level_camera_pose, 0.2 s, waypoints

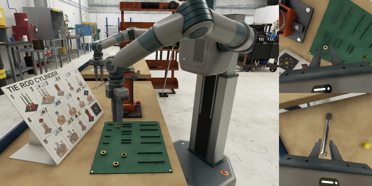R -318 385 1418, 0 100 0, 96 0 -30, 34. L -96 394 745, 0 100 0, 59 0 -81, 31. Base. Camera 430, 0 33 94, 100 -1 0
R421596605500600500596500470034 L476599436500600500559500419031 B500500500

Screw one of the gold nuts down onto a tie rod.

L476604436500600500558500419032
